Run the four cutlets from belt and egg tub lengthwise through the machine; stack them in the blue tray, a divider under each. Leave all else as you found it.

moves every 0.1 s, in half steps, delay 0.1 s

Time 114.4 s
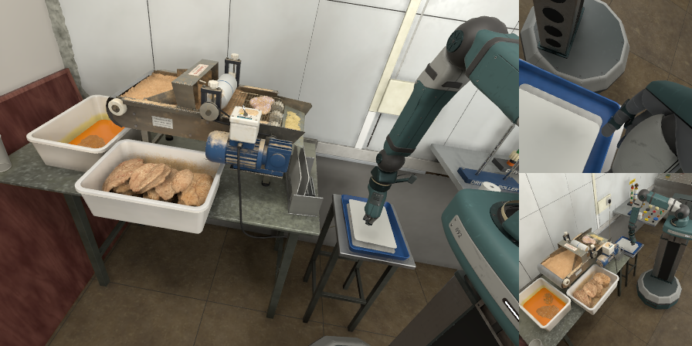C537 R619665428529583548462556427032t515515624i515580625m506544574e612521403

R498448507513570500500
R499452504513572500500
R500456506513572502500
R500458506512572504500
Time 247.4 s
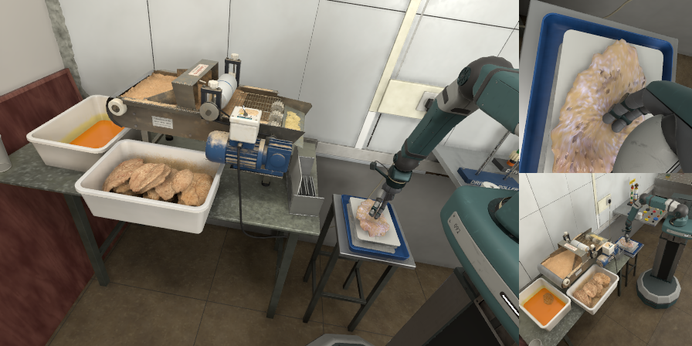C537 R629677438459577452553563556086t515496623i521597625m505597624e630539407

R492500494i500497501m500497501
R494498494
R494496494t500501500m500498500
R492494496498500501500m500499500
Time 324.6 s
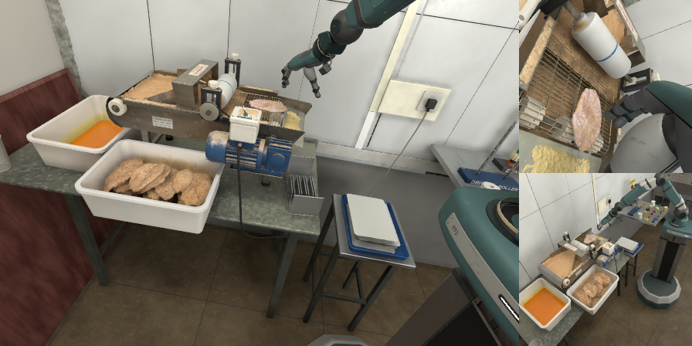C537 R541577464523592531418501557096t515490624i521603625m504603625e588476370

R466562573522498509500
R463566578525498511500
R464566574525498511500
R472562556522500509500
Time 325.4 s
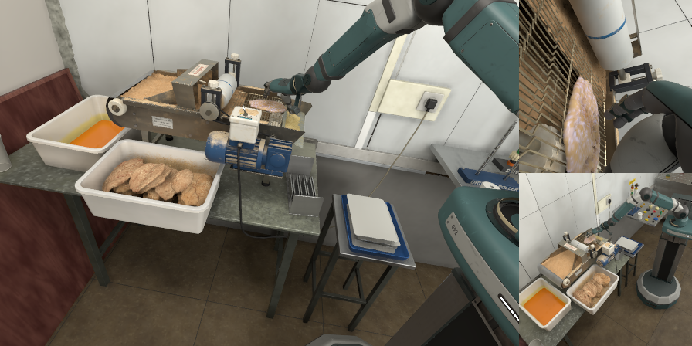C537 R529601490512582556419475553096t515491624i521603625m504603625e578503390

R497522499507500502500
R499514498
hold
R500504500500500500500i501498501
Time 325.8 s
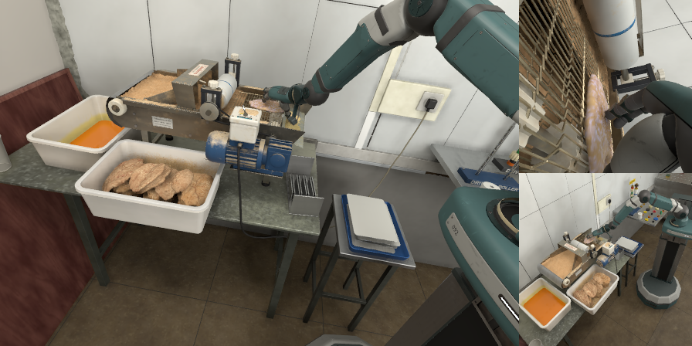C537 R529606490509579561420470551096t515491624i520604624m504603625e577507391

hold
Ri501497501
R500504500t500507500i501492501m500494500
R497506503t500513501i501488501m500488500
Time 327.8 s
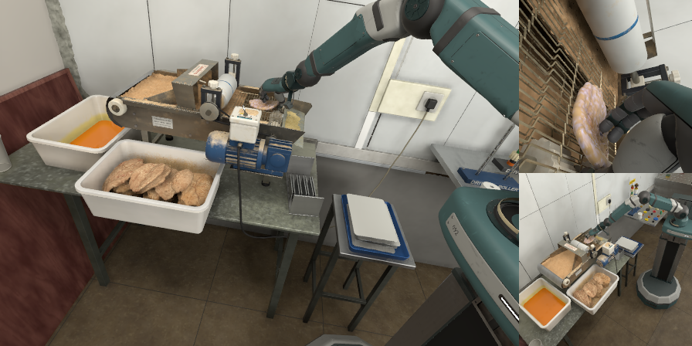C537 R525603493515586549417484553042t515523624i520581625m504578625e576508391

Rt500502500i501494500
Rt499499501
Rt499498501i501496500m500499500
Rm500499500
R501508502499500498500t500506499i500492499m500497500
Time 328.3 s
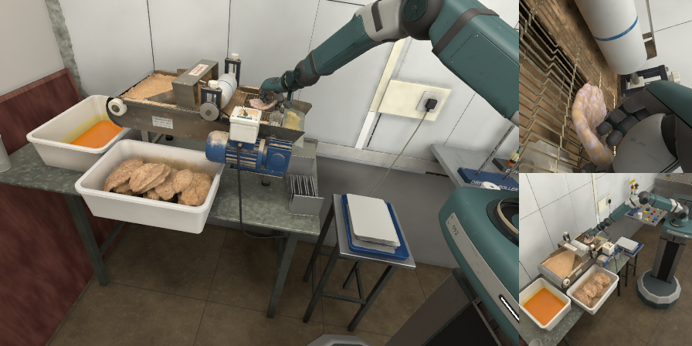C537 R524603493515586549417484553035t515526624i520578625m504573625e576509391

R497508503502500499500t501512497i500488498m500495499
R497508503502500499500t501512497m500495499
R497508503502500499500t501510498i501489499m500496500
R497506503m500497500
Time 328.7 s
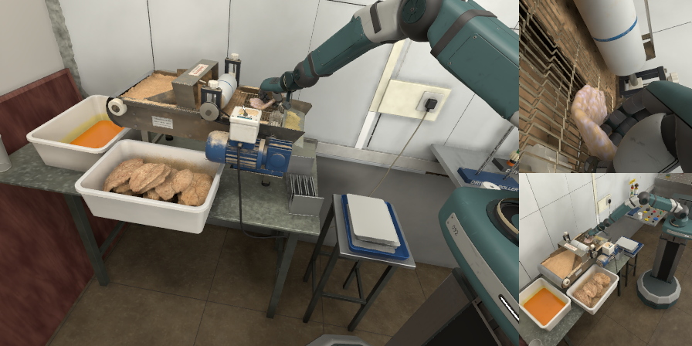C537 R523603494514585551417482553021t516534622i520572624m504568624e576510392

R497504503t501506499i500491499m500497500
R496504501t501506498i500491498m500496499
R496504501t501507498
R494504502499498498500i500492499m500497500
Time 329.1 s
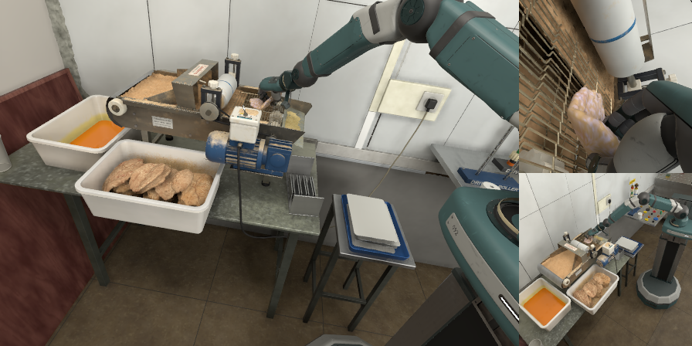C537 R522602494513585551417481552014t516537622i520567624m504564624e575510392

R494504502i500493499
R495506504t501506499i500493499m500498500
R497506503i500493499m500498500
Rt501507498
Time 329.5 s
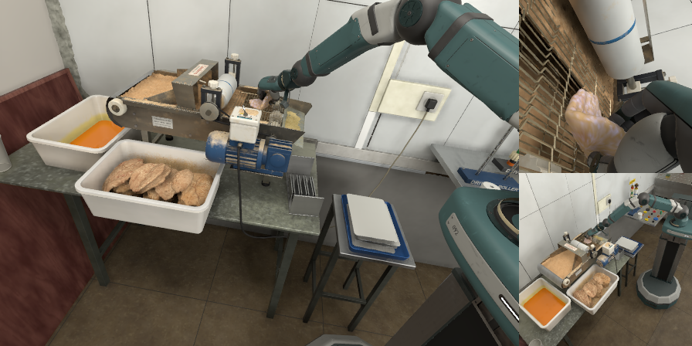C537 R521602495513585552417482552009t515539622i520563624m504562624e575511392

R498506501i500494498m500497499
Rt502508498i500493498m500496499
hold
R500504500
R498494501497500499500
R496478501m500497499
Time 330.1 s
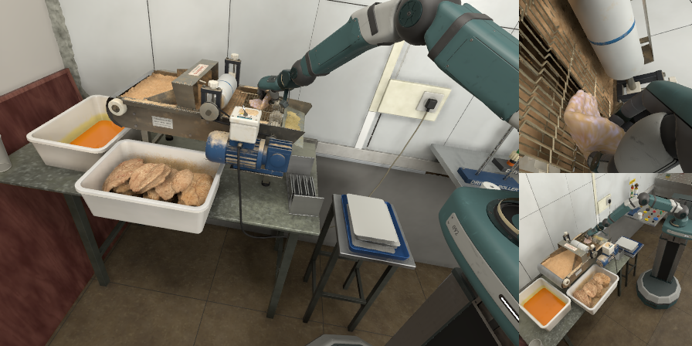C537 R521602495513585551416482552007t515539622i520562624m504561624e575511392

R492452501496502501500
R491430499495504504500m500497499
R494422496491508510500
R496430495487512511500
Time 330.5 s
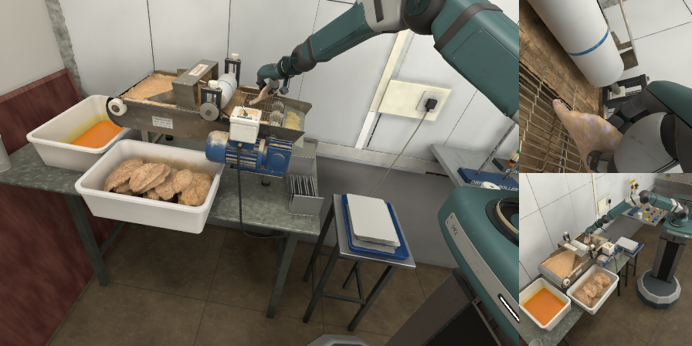C537 R519591495513587548418482554006t516540622i520562624m504560624e575506390

R497448497489510510500
R499470496492508507500
R501486497
hold
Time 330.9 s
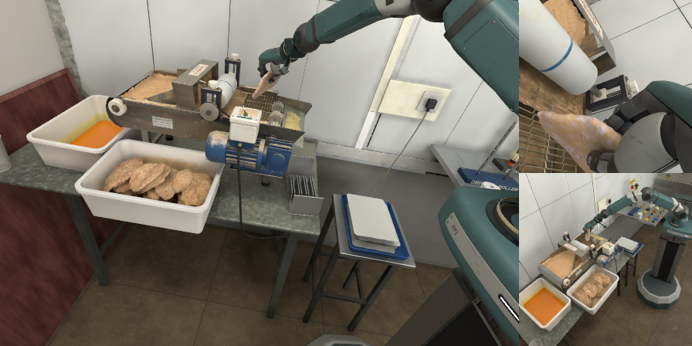C537 R518581494510591541423481561006t516540622i520562624m504560624e577501387

R500500500
hold
hold
R511502494500502500500
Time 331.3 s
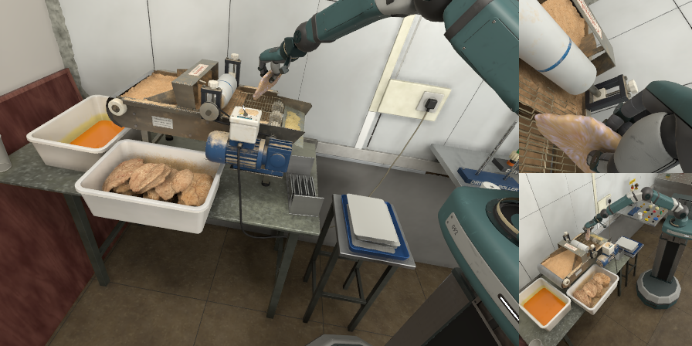C537 R519581494510591541423481561006t516540622i520562624m504560624e577501387

R525504487499504503500
R547506476499508504500
R566510465499510504500
R588514455498514507500
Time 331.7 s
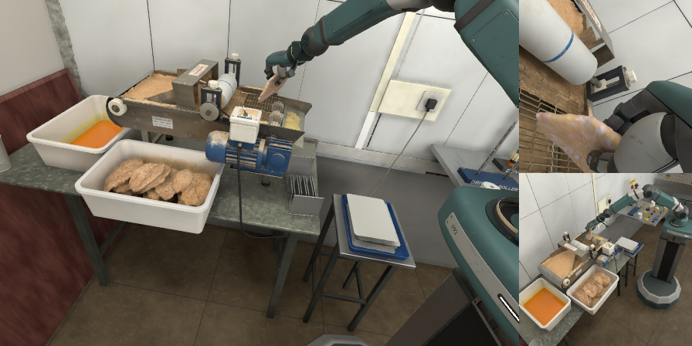C537 R526583490509591540426479564006t516540622i520562624m504560624e579496386

R605518448496518508500
R614520444496520508500
R618522443499522509500
R619522445499522509500
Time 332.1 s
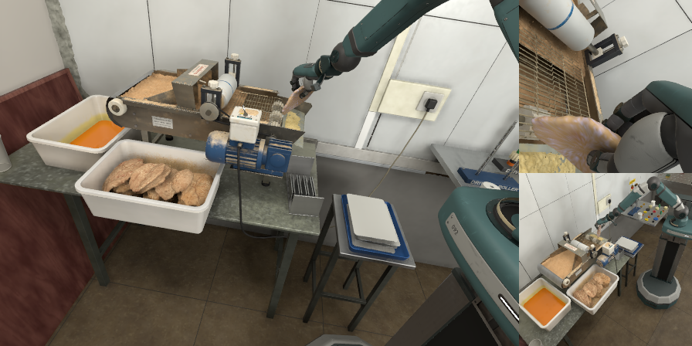C537 R548587479509592538437476574006t516540622i520562624m504560624e588485381

R621522444498524507500
R621528446499524509500
R620534449499526509500
R617546452501528510500
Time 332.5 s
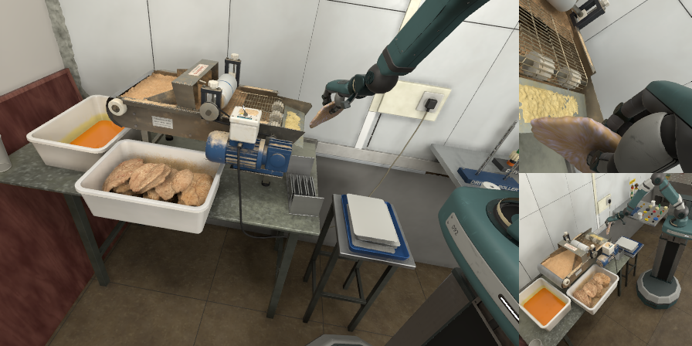C537 R573592466509593536453472584006t516540622i520562624m504560624e597478377

R612558458502528512500
R608572463504528511500
R603580467506528511500
R598590471506528511500
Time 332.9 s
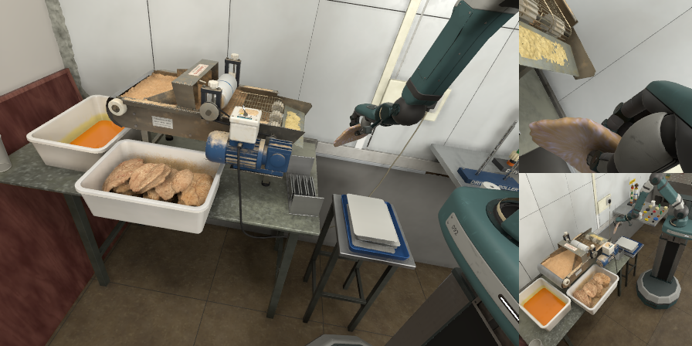C537 R596606457508593536474467591006t516540622i520561624m504560624e605482382

R593596475506528513500
R589598476508528512500
R589598476510526511500
R585598477510526509500
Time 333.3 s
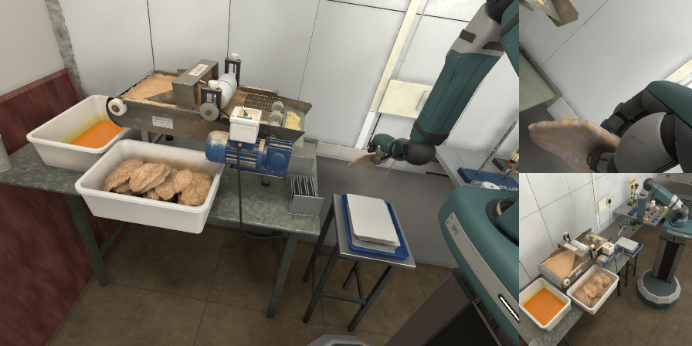C537 R615627452507591540497460592006t516540622i520561624m504560624e615499396

R581602477510524509500
R568606481511520507500
R554610486512516504500
R537608490511510501500
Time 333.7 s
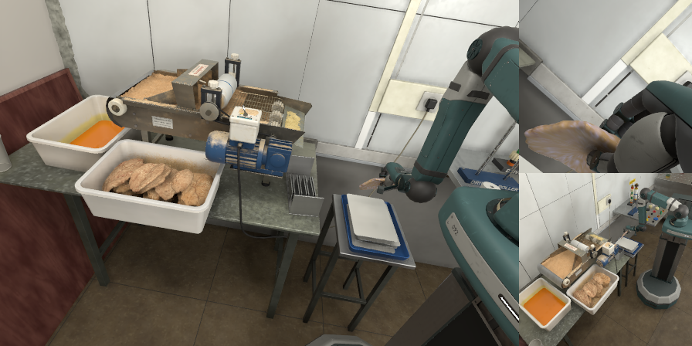C537 R631650448508589546515454587006t516540622i520561624m504560624e626524405

R525602492508506499500
R514582491506504498500
R507562489
R502546487
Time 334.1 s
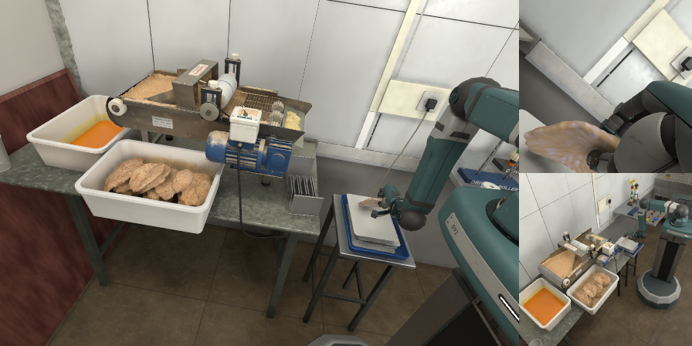C537 R636670446510586550518449584006t516540622i520561624m504560624e631549405

R499536485
R498530488
R499524490
R500514494
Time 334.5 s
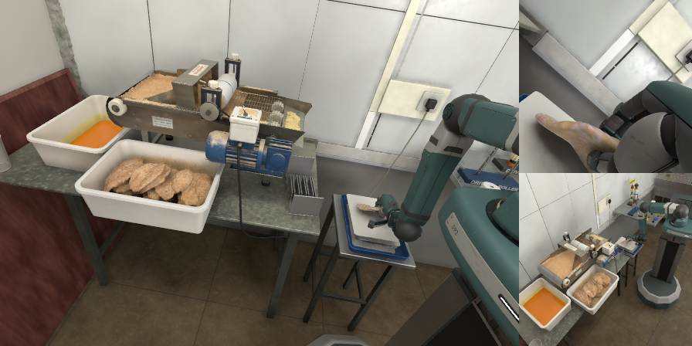C537 R635678444511586550518449584006t516540622i520561624m504560624e631559404

hold
hold
hold
R499498496t500505499i500495499m500498500
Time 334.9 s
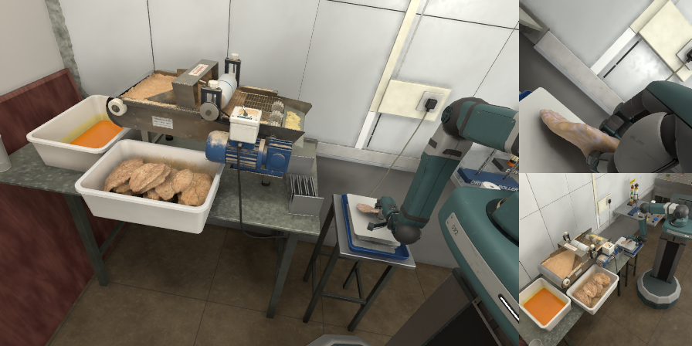C537 R636679443511586550518449584006t516540622i520561624m504560624e631561404

R499496490t500495500i500502500m500505500
R499494485498500501500t499484502i501510501m500512501
R498494482t499481502i500513501m500513501
R498492482498500501500t499482501
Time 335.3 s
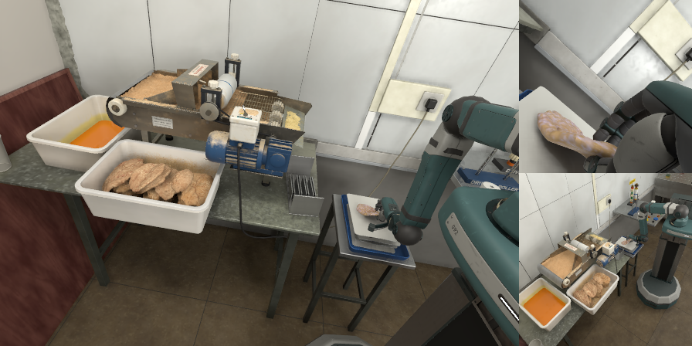C537 R635678441511586549519449584022t515530624i521567625m504568625e631560404

R498492482496500501500t500488500i500505500
R497490484496500501500t500492500
R497488484494500502500t501496500
R499480484490500501500t501500500
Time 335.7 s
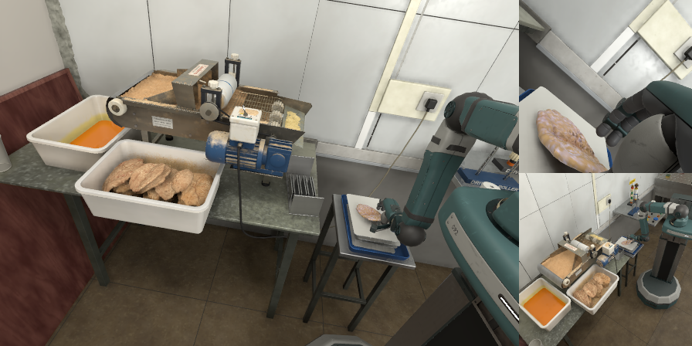C537 R635676437510588547519452585045t515514624i521574625m504574626e631558404

R496470482485500501500t500504500
R494464483480496498500t500505500
R493460485477492495500
R492456488474488492500
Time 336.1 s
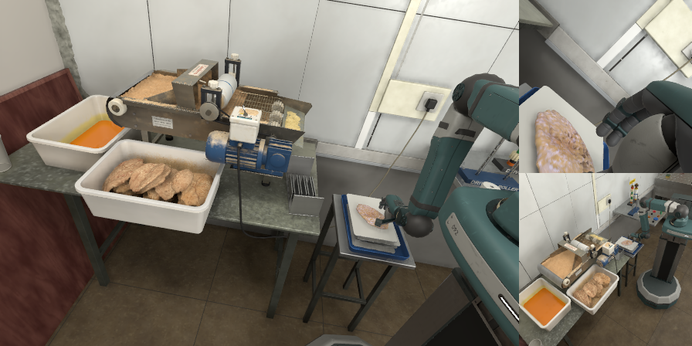C537 R634670433510593536517462591042t515517625i521574625m504574626e631547405

R490450491469484489500
R487440492463478485500t500501500
R484430489458470481500
R481424487454464482500
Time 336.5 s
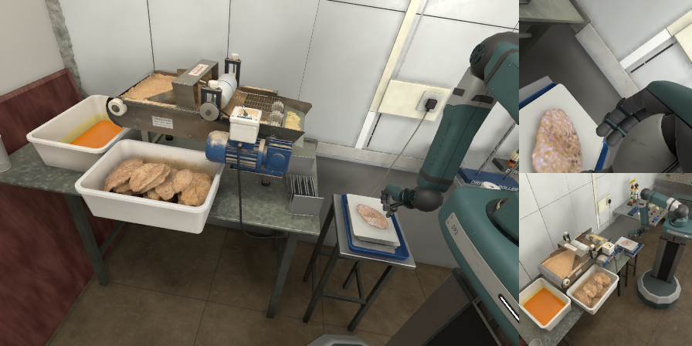C537 R632658430516598515501485599041t515519625i521574625m504574626e629526404

R481424487452462484500
R481424487455462486500
R483428487458462487500
R486440490463466491500
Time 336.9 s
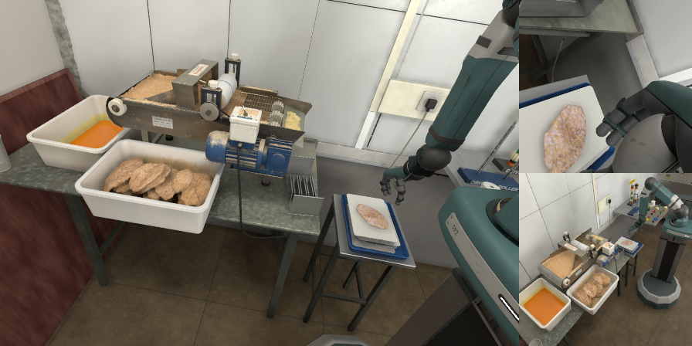C537 R628642426528595489474519595040t515519625i521574625m504574626e624500396

R487452494470472493500
R490468497480480496500
R493480498487488498500
hold
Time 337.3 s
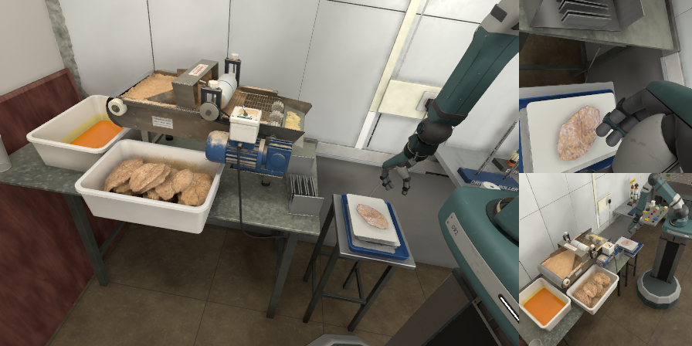C537 R626632423536590477458538583040t515519625i521574625m504574626e620489389

R500496500
hold
R500500500
hold
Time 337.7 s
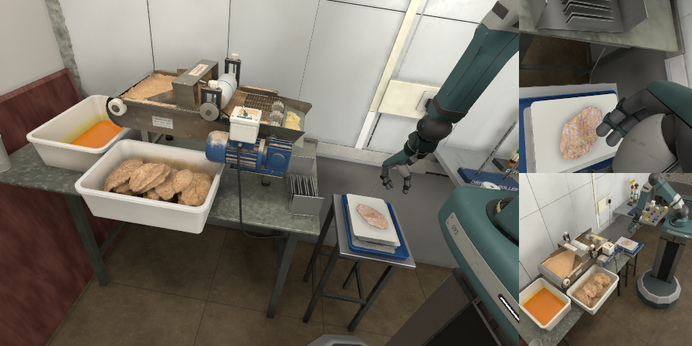C537 R626632423536590476457539581040t515519625i521575625m504574626e620488388

hold
hold
hold
hold
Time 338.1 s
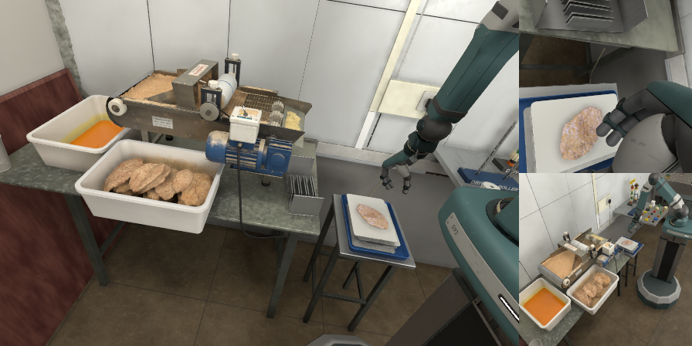C537 R626632423536590476457539581040t515519625i521575625m504574626e620488388

hold
hold
hold
hold
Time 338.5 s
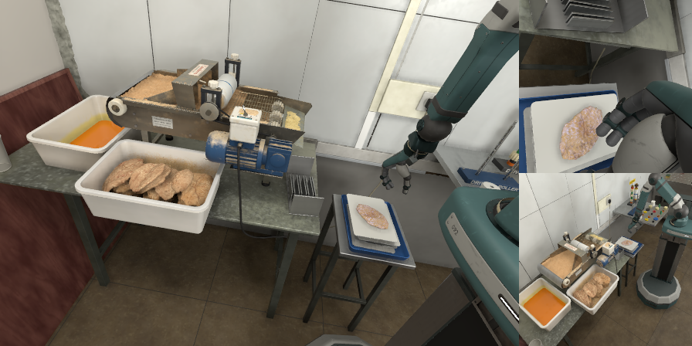C537 R626632423536590476457539581040t515519625i521575625m504574626e620488388

done
